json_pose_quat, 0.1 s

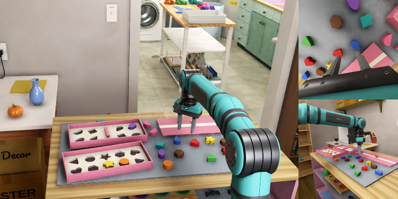R 748 96 83, 0 0 -100, 48 88 1, 48. Base. Camera -559 338 852, 90 -5 -44, -4 -100 4
{"arm": {"position": [0.748, 0.096, 0.083], "rotation": [0.001, 0.249, 0.969, 0.003], "gripper": 0.048}, "base": [0.000, 0.000, 0.000]}

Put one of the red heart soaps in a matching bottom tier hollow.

{"arm": {"position": [0.732, 0.059, 0.071], "rotation": [0.002, 0.242, 0.970, -0.001]}}
